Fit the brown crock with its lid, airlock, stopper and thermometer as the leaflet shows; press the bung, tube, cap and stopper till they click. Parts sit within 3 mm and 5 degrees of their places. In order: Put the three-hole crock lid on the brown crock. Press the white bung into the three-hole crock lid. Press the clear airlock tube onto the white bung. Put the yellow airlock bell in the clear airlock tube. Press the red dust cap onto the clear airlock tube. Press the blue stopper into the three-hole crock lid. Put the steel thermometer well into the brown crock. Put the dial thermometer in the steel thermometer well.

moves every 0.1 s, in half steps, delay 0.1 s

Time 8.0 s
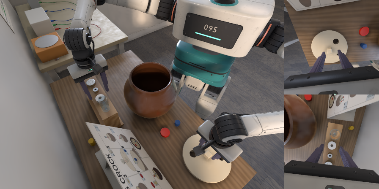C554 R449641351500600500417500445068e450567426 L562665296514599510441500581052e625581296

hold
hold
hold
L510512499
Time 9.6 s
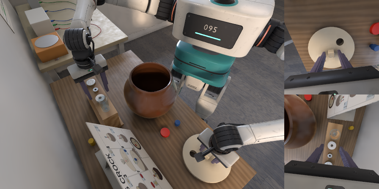C554 R448641351500600500417500445068e450567426 L566679296514598510441500581040e627588296

L500500500500500500471
hold
hold
hold
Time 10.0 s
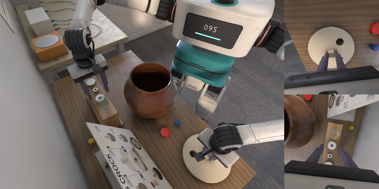C554 R448641351500600500417500445068e450567426 L566679296514598510441500581026e627588296

hold
hold
L498472501501492502500e504482501
L497442503501482502500e513466502
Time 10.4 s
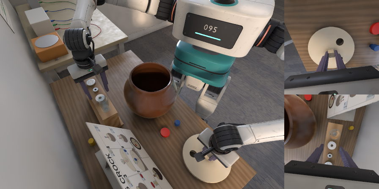C554 R448641351500600500417500445068e450567426 L566679296514598510441500581026e627588296

L492410509500470500500
L487390517500460500500
L476384524500456500500
L469390535500456500500
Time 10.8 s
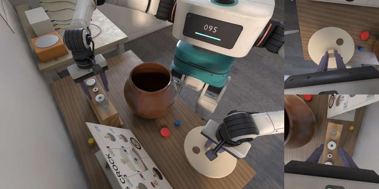C554 R448641351500600500417500445068e450567426 L564659298510599513422500563026e630579297

L460398546500456500500e482448510
L455406555500454500500e476448512
L449414563500454500500e468452512
L442424569500454500500e461454515
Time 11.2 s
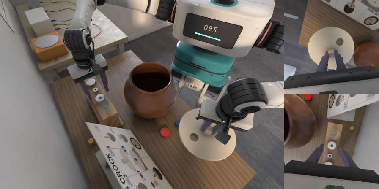C554 R448641351500600500417500445068e450567426 L555638309506599516405500533026e628568299

L436432575501454502500e454452519
L433440578503454501500e450454522
L433446578503454501500e445456526
L431452581500454500500e441456532
